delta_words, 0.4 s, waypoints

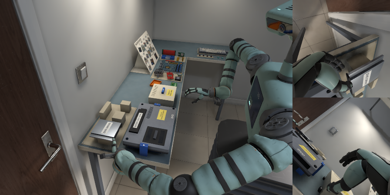R 279 653 957, -70 71 9, -70 -71 9, 59, tips 13 4 105, 18 75 105, 3 75 106. L -146 708 639, -31 -9 95, 3 -100 -8, 36, tips 12 -15 104, 18 -64 105, 3 -63 105. Base. Camera 777, 1 56 83, 100 -2 0

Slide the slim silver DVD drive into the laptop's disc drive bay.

R right 0 close 1t500499500 L left 9 up 3 away 29 tipaway 0 close 8t500493500i500504500m500502500 B500500500
